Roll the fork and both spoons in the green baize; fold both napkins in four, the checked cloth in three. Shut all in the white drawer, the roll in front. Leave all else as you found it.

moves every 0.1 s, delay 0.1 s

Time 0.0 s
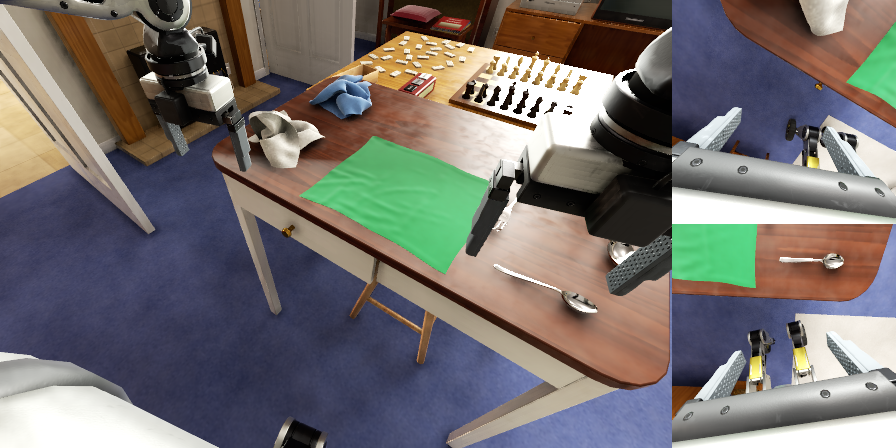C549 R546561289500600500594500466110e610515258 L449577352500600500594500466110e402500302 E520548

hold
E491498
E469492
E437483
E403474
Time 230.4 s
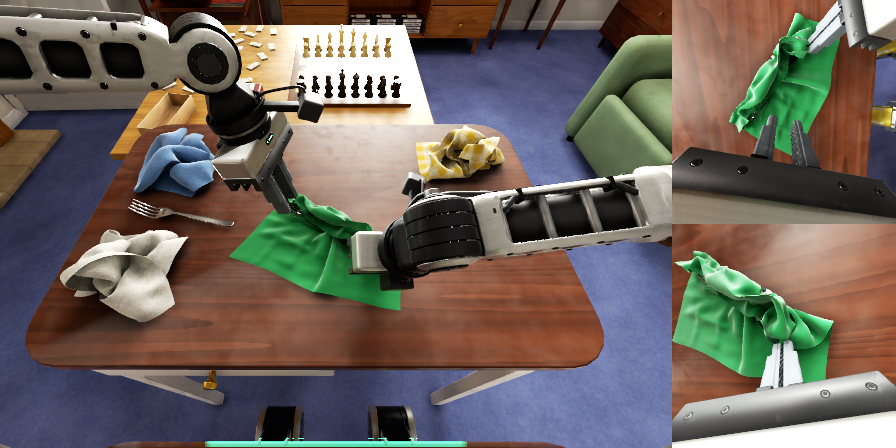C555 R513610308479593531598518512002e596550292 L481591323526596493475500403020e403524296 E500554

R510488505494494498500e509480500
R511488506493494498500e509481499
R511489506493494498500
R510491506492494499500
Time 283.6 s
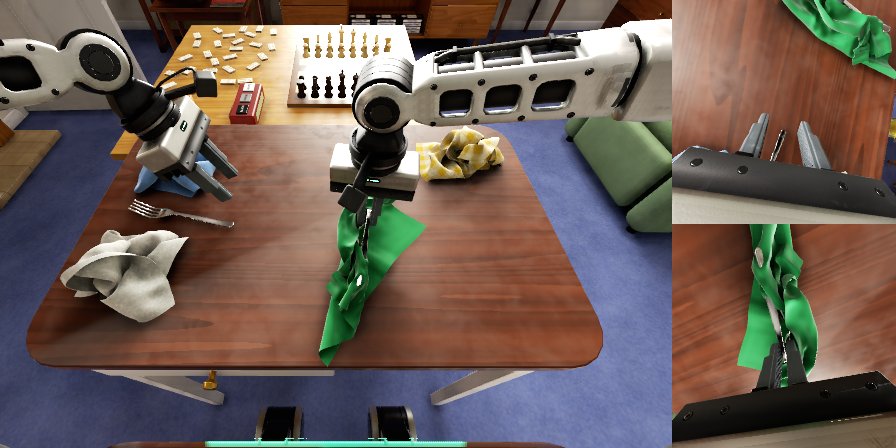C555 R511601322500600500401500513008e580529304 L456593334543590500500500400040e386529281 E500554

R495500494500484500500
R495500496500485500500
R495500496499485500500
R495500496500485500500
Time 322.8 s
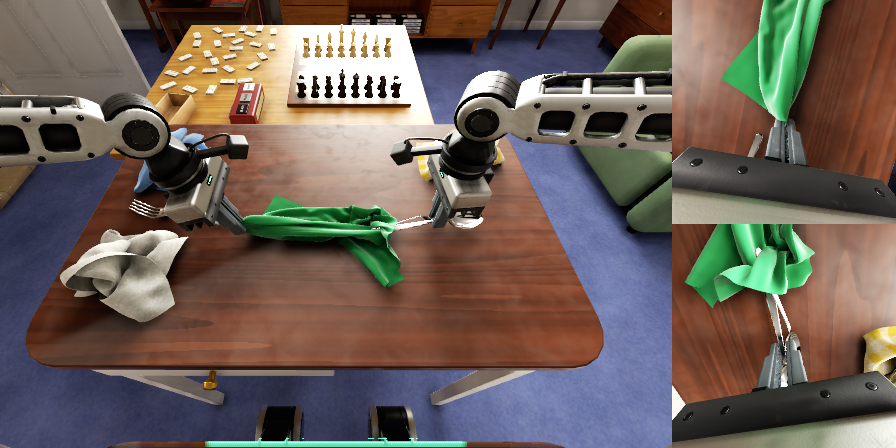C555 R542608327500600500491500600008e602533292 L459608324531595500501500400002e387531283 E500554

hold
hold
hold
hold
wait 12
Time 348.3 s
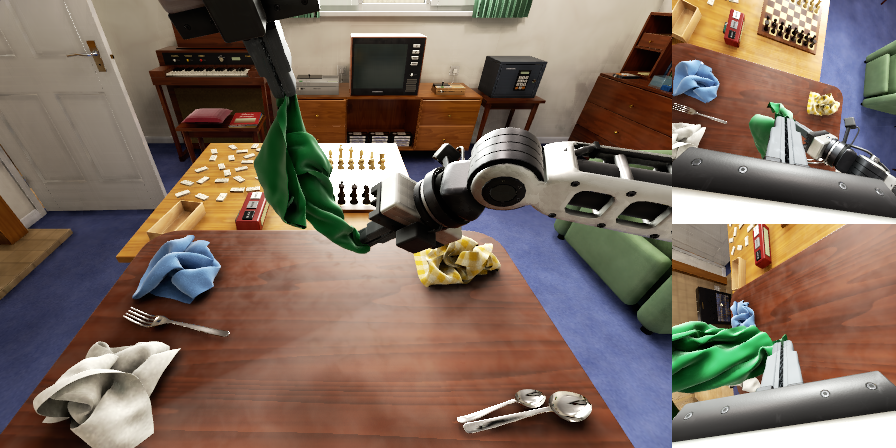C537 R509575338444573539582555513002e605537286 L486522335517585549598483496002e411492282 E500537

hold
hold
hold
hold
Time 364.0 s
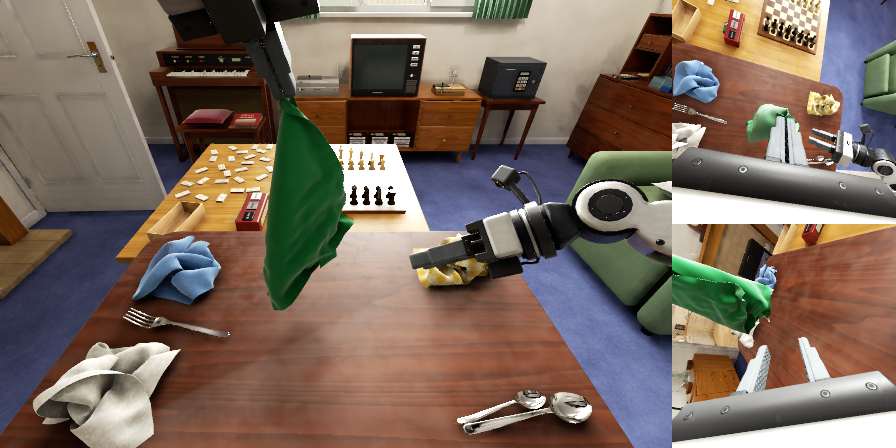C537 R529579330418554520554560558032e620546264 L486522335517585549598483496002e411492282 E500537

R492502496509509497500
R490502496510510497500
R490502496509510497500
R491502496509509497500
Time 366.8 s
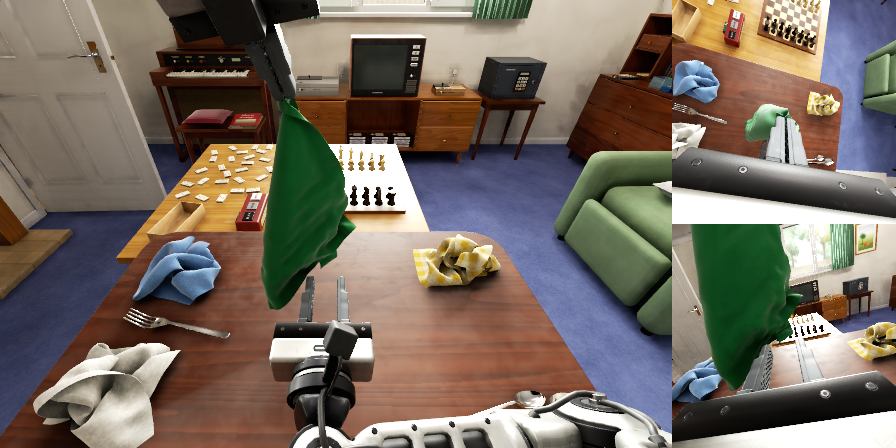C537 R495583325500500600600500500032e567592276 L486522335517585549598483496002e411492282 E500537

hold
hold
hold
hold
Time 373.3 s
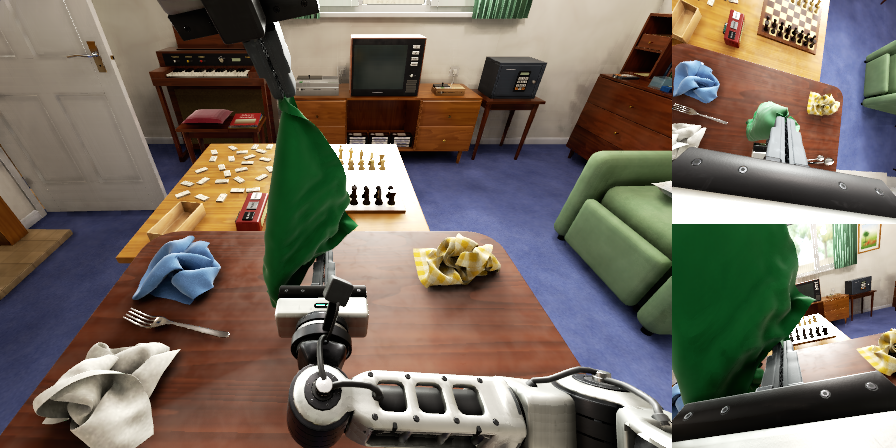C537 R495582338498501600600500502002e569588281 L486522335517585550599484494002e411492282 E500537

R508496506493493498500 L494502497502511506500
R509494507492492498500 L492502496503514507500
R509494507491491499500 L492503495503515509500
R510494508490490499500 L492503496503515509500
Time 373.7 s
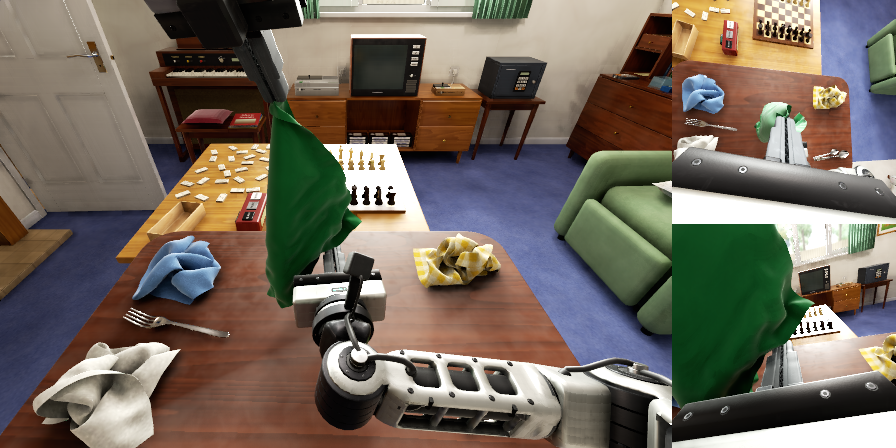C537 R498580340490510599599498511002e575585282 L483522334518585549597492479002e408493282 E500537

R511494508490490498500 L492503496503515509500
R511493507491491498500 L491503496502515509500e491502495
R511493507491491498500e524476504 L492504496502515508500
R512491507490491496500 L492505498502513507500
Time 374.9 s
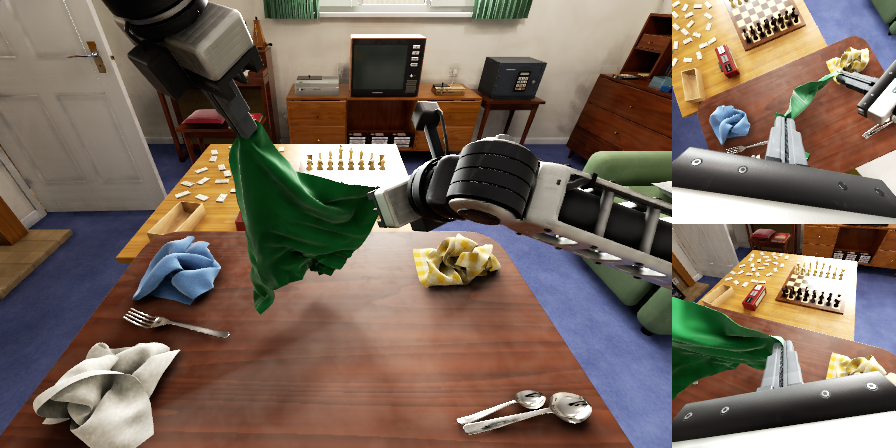C537 R517564352471559575588485546002e599551288 L473533337518587547581514443002e400502281 E500537

R515482506487495489500 L494518518498498499500
R512483504486495490500 L495519521498497499500
R510483503485495491500 L496520523497497498500e506506508
R509484502486496493500 L498519523497497498500e507506509
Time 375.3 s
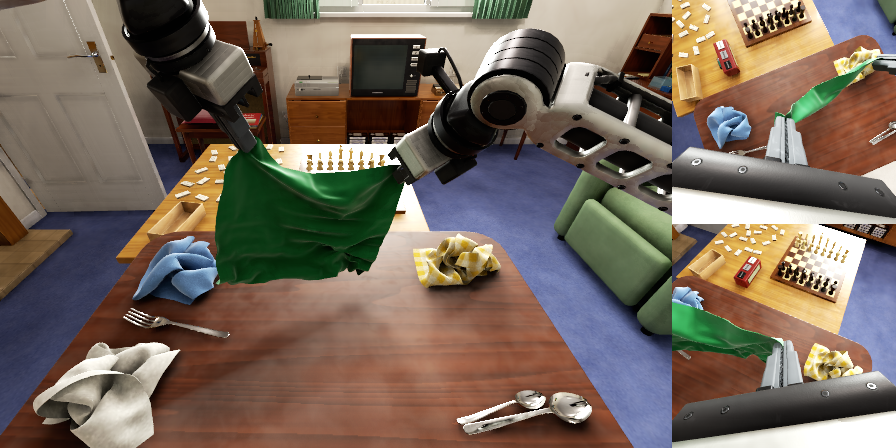C537 R524556354476577560581481556002e597540291 L470541345517588545583512445002e400506284 E500537

R508486501488496494500 L498517521498497499500
R506490501491497495500 L498513515498497499500
R503493500494499496500 L498508509
L499503504
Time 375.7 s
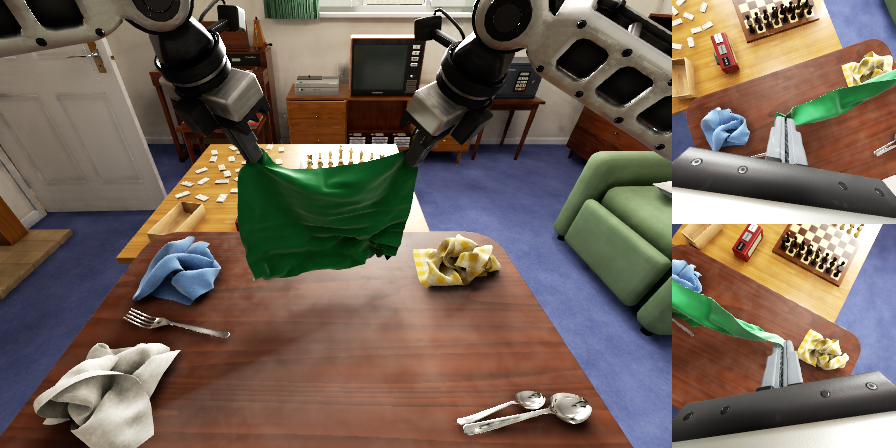C537 R528550355482589543575485564002e591532295 L469549354517589541585507448002e403509288 E500537

R501499500
hold
L500500500
hold
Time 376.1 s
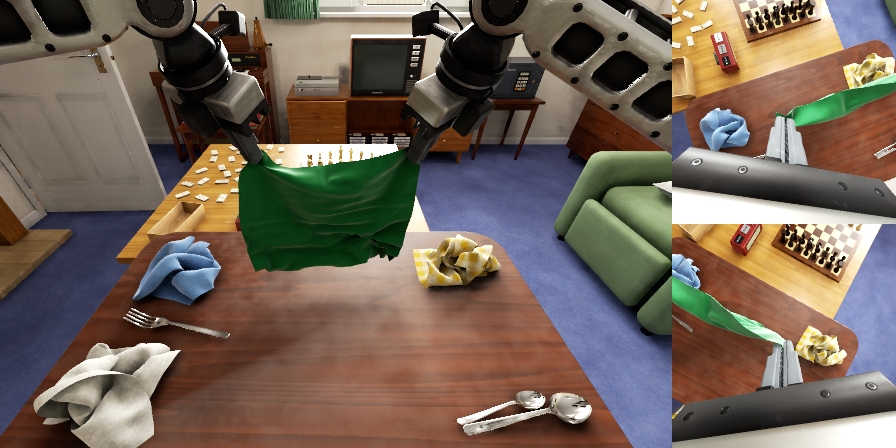C537 R528549355483589542575485564002e591532296 L469550355517589542585507448002e403510288 E500537

R500500500500499500500
hold
hold
hold
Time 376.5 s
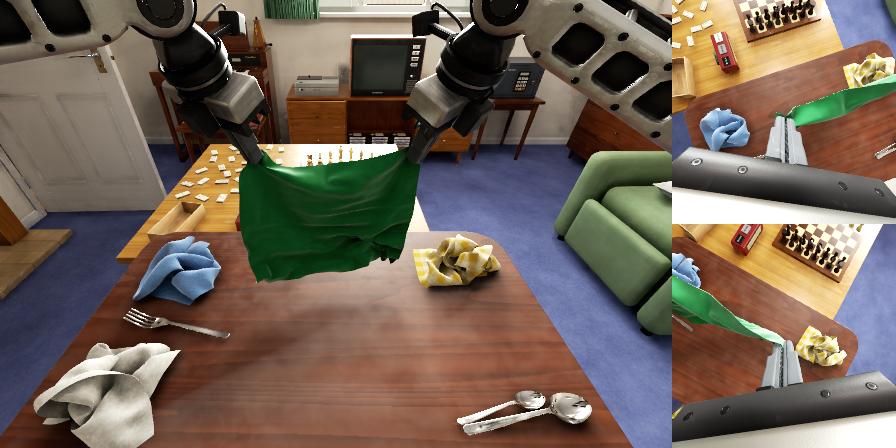C537 R528549355482589541575485564002e591532296 L469550355517589542585507448002e403510288 E500537

hold
R501503503 L500503503
R503507507500501499500 L501507507
R505512513 L502512513500499501500
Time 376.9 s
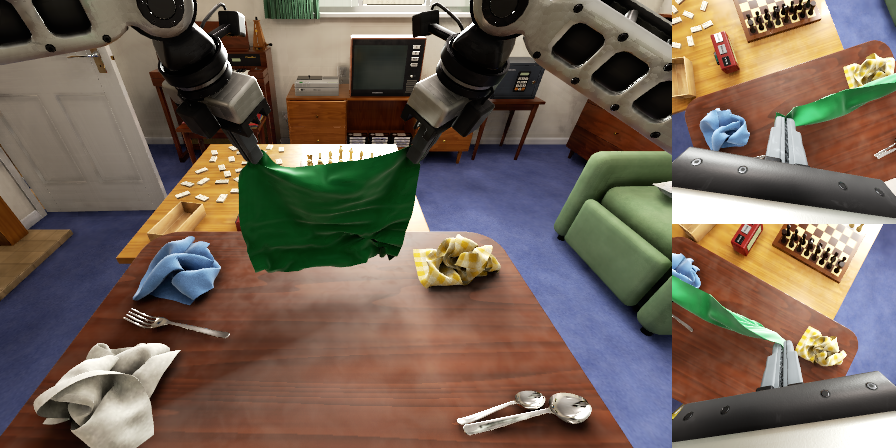C537 R529550356483589542575485564002e591532296 L469550356517589542585507449002e404510289 E500537

R506517517500500499500 L502516517500499502500
R507521516500499498500 L502521515
R506523510500498497500 L502524510499500501500
R504525499500496497500e507507496 L501525499498499501500
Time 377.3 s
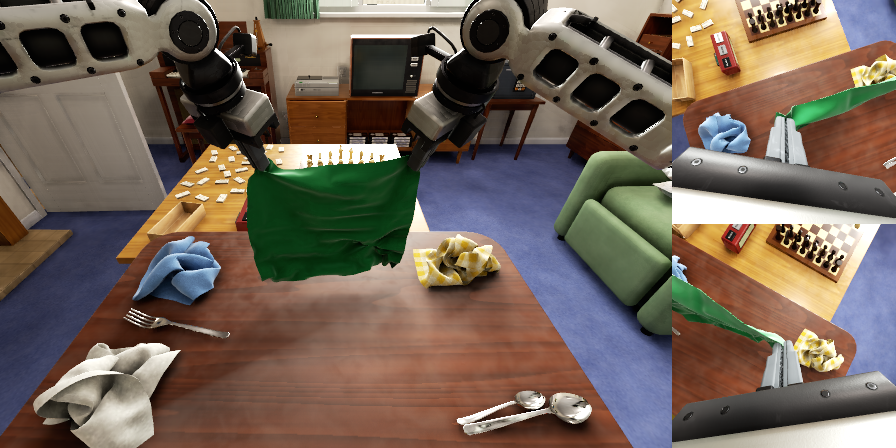C537 R531557362484590541575483564002e590535296 L470557361515590541586509449002e407513292 E500537

R503527488499494496500e510508494 L501526488498500501500e496505499
R502527480498492496500 L500527480498500501500
R500528476498491496500 L500527476497500500500
R500529474498491497500 L500529473496500500500
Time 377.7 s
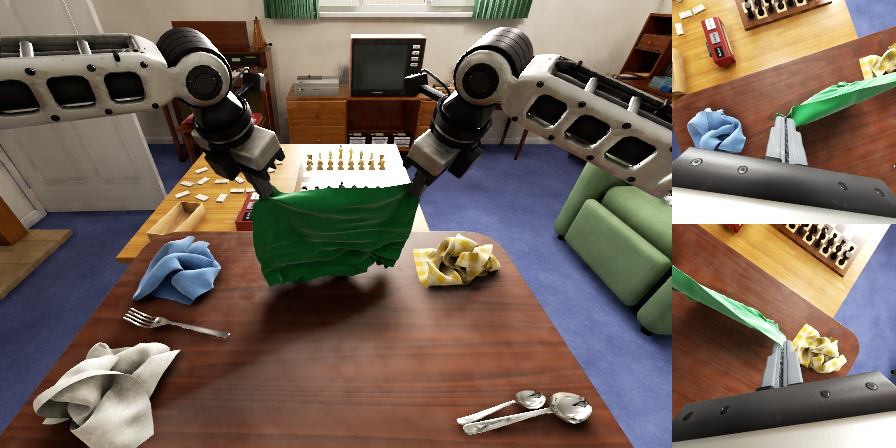C537 R532568358486591539568480571002e594539294 L470568358514591539586508450002e405516292 E500537

R500528472498492497500 L500529471496500500500
R500528470497492497500 L500528470496500500500
R500528469497492497500 L500527470496500500500
R500528469497493498500 L500528469496500500500e493506496
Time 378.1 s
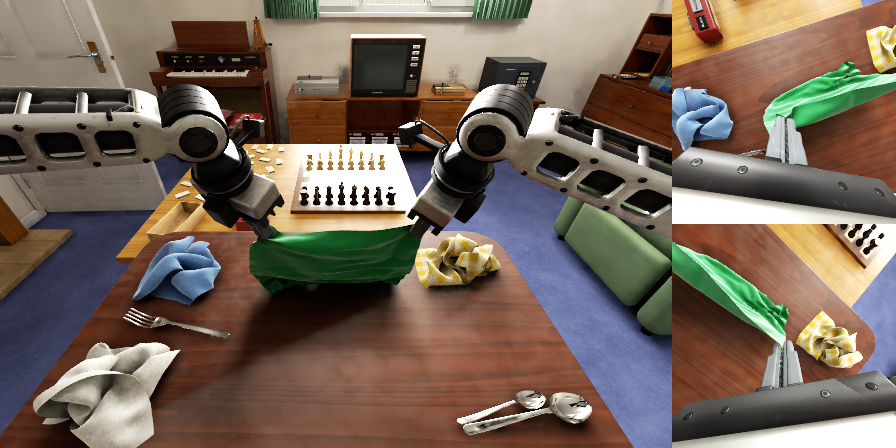C537 R532580346486593534557480579002e600545289 L470580345514593534586506449002e401520290 E500537

R500528469497493498500 L500528469496500500500
R500528469497492498500 L500528469496500500500
R500528470497492497500 L500528469496500500500
R500527470497492497500 L500527470496500500500
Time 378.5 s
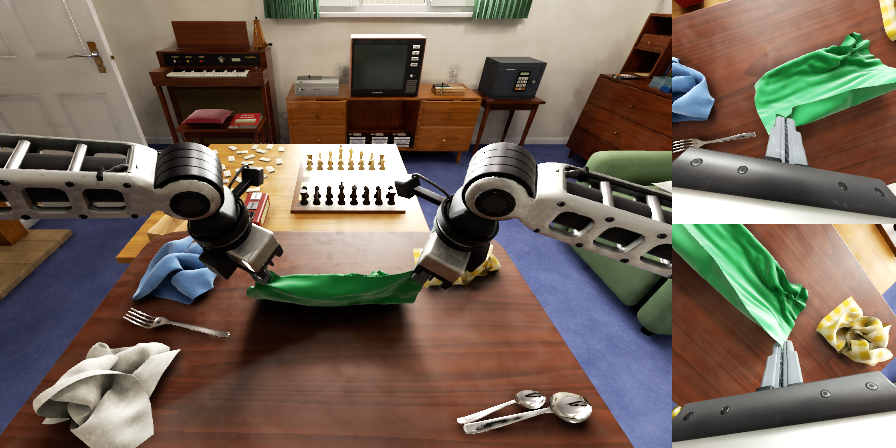C537 R532594331486595528546481587002e605551283 L470594330514595528586502449002e397525288 E500537

R501525470498491498500 L500526470496500500500
R501524470499490498500e508506489 L500524470
R500523471499490497500e507505491 L501523471498500500500
R499523472499490497500e506506492 L500523471497500500500
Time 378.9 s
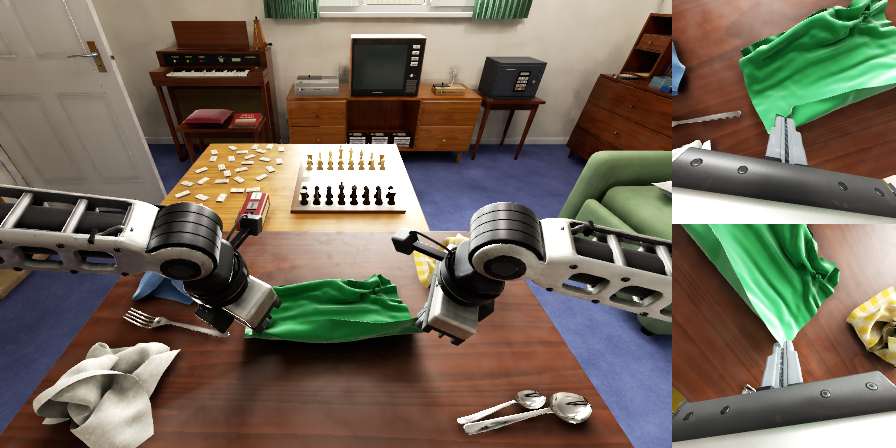C537 R532604319486596524535482592002e608553280 L470604319514596524586500449002e396529288 E500537

R500523472499491498500 L500522472
R501521473499491498500 L500520473498501500500
R500518474499492498500 L500518474498501500500e501510500
R500514476499493498500 L500515476498500500500e500509500
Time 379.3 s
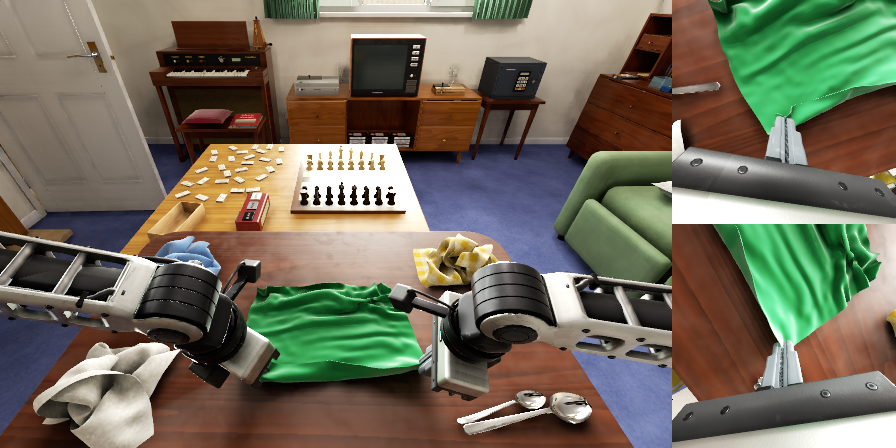C537 R533615306486597521519482596002e610557275 L470614305514597521586499448002e395536287 E500537

R500511478498494499500 L500510478498500500500e501507500
R500508481498495499500 L500508481498500500500
R500506484499496499500 L500506484498500500500
R500505488499497499500 L500505488
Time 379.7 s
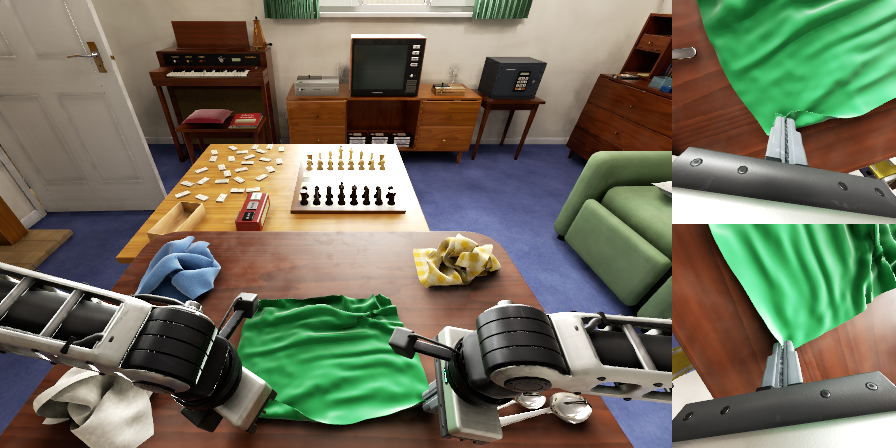C537 R532619297486597518511483598002e611559273 L470619296514597518586497449002e396539287 E500537

R500503493499498500500 L500503492499500500500
R500501497
hold
hold
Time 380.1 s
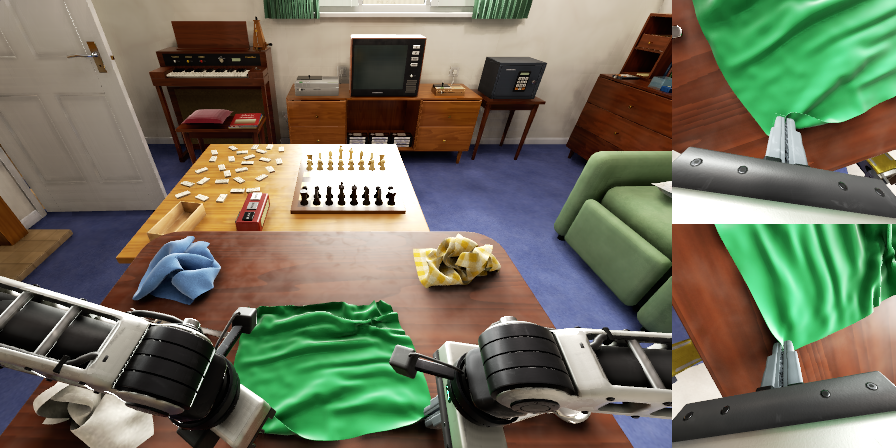C537 R532620294486598517508484598002e611560273 L470620293514598517586496449002e396540287 E500537

R500500500
E500505
E500523
E500548
E500566
E500563
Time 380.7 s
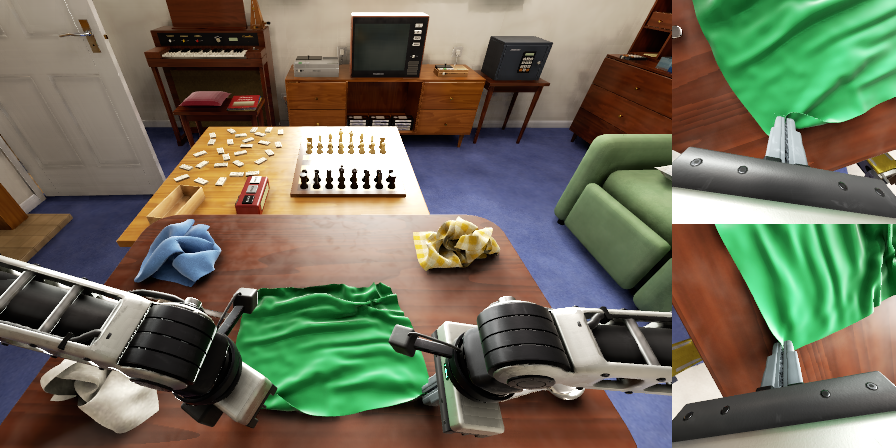C542 R532618295486598517508484598002e611558273 L470618294514598517586496449002e396538288 E500542

hold
hold
hold
hold
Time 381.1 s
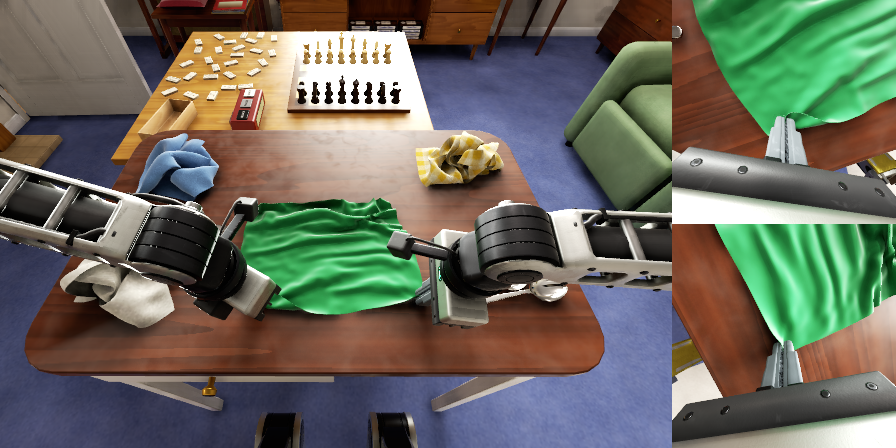C554 R532614297486598517508484598002e611554276 L470614297514598517586496449002e395534290 E500554

hold
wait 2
R500500500501500500520 L500500500500500500524
hold
hold
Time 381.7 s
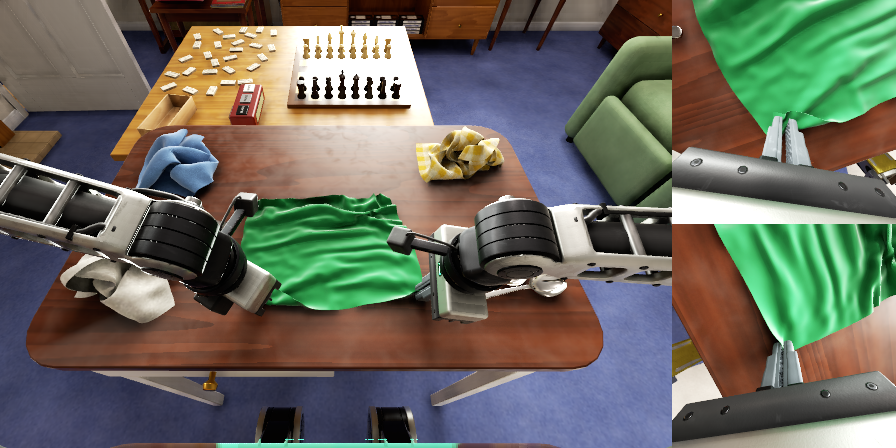C554 R532614297486597517508484598021e611553276 L470614297514598517586496449026e395534290 E500554

hold
hold
hold
R500499497498500500500 L499499498
R501498495497500500500 L498497497
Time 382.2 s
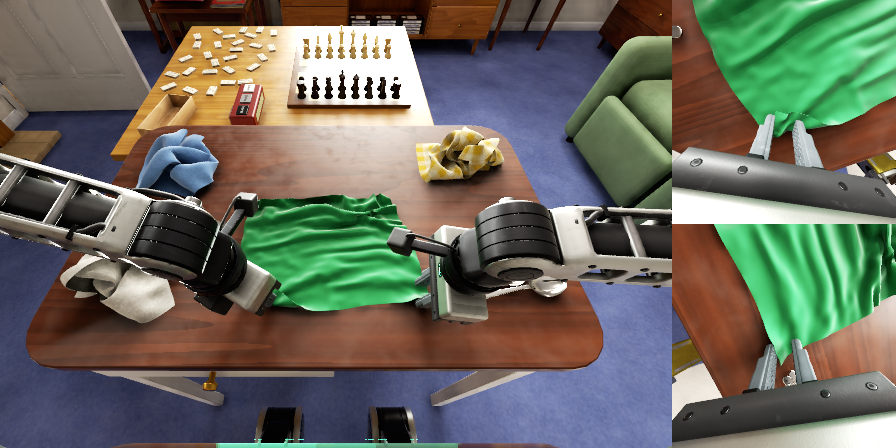C554 R532614297486598517508484598022e611553276 L470614297514598517586496449026e395534290 E500554

R502495493496499499500 L497492497500502501500
R504492491495499499500 L495487498500505502500
R506487493496498498500 L492479501500509503500
R507482496497498497500 L491474504500513504500
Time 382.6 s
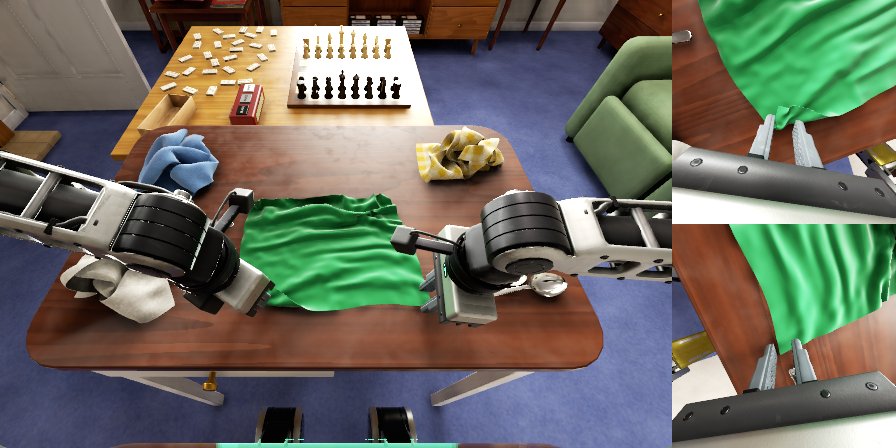C554 R534611294487599511507490599022e612552276 L468609296513598516583498445026e394531289 E500554

R509481500497497496500 L488473509499516505500
R511484502497496496500 L485475514499517506500
R514489504498496497500 L481480518499517505500
R517493505498496497500 L477485521499518504500e488485484
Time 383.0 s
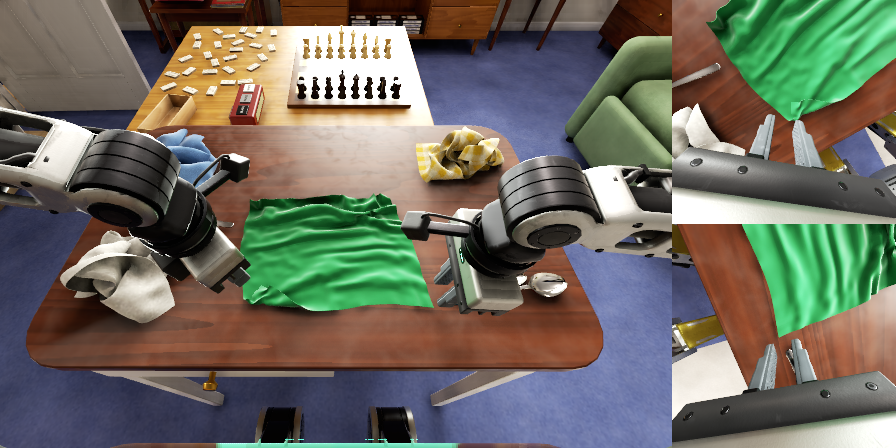C554 R539603294492599506501494600022e614546276 L461597301509599512565504424026e389520284 E500554

R518496505498496497500 L474489523499518504500
R519498506499496498500 L473490525499518504500
R520498506499496498500 L473490525499518505500
R519498506498495498500 L473490525499518505500
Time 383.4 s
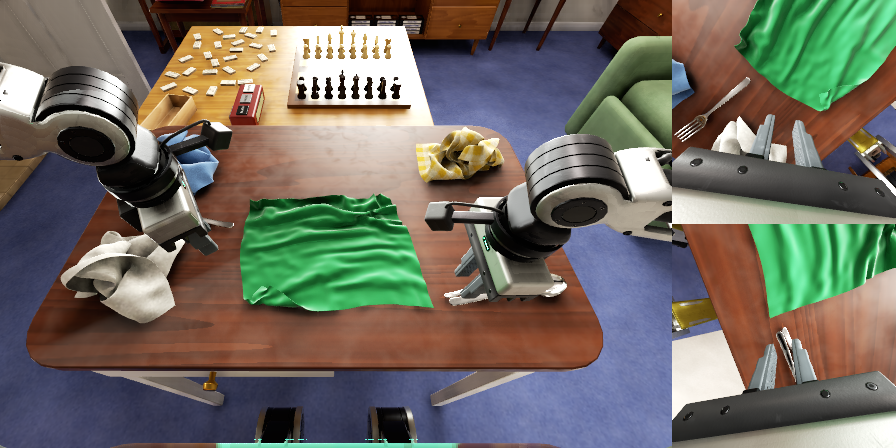C554 R547602297495600503494496600022e618543271 L450593312506599508543505410026e384517277 E500554

R519498506498495497500 L473490525499518504500
R519498506498496497500 L472491525499518504500
R518499506499496498500 L473496525499518504500
R517501505499496498500 L474503524498518503500
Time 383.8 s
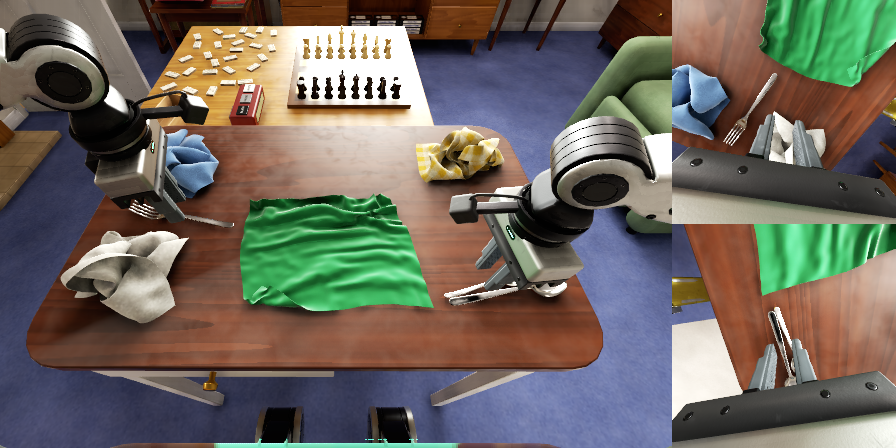C554 R554601299498600501488499599022e620541268 L439589321502600506520505402026e383517275 E500554

R515503504499496498500 L475514523498518502500
R513505504500496499500 L477522522498518502500
R510506503500496500500 L479526520498516501500e507507511
R509506503500496500500 L482526518498514501500
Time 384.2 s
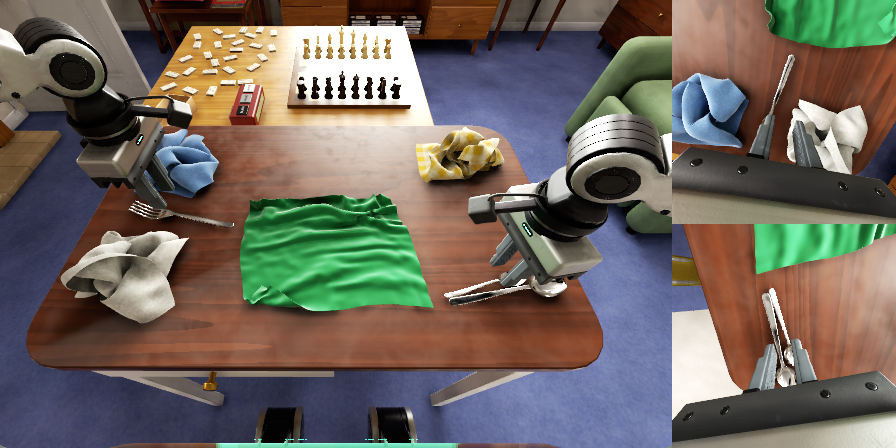C554 R561603301500600500481500598022e622540264 L428597332501600501491501400026e384520278 E500554

R506505502 L486520513499511501500
R504503501500499500500 L491512508499507500500
L496505504500503500500
hold
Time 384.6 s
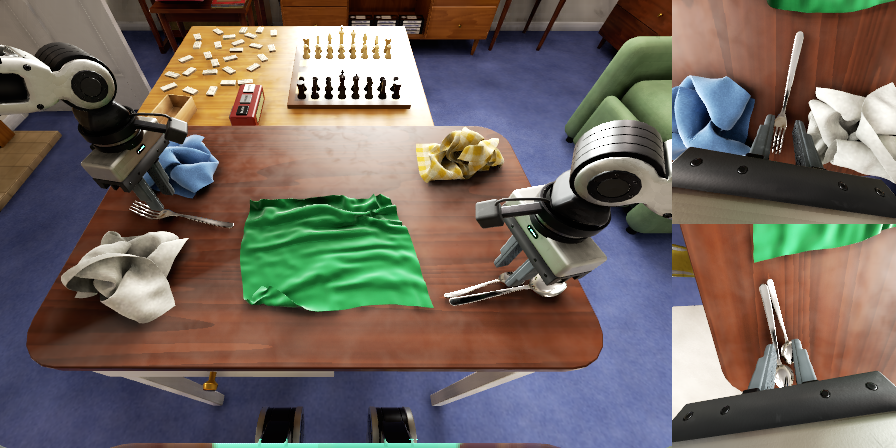C554 R563605302500600500479500598022e623540263 L424604336501600499480499402026e386522280 E500554

hold
hold
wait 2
R500503498500500500496 L501503500500500500496
R500506495500501500500 L503507500500499500500
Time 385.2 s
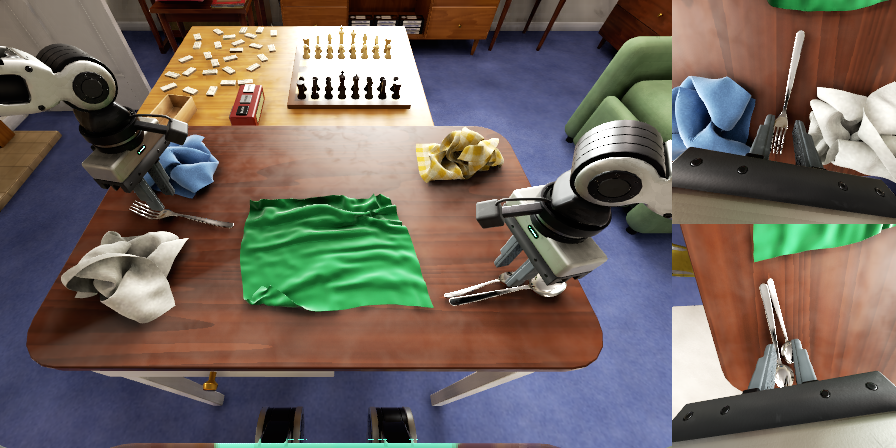C554 R563605302500600500479500598022e623540263 L424604336500600500480500402026e386522281 E500554

R499510491500503500500 L505512499500498500500
R499512489500503500500 L506515499500498500500
R499513490500503500500 L505516499500498500500
R499513493 L504515499
